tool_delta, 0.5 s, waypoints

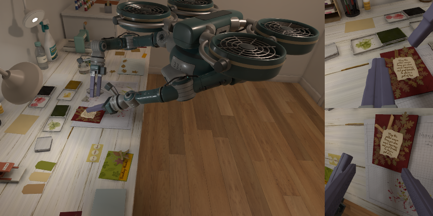R -278 647 950, -5 87 -50, 8 50 86, 80. L -283 666 852, -87 46 20, 23 0 97, 0. Camera 760, 4 60 80, 100 -7 0

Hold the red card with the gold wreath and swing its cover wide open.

R500524541500500501500 L458500522500500499501
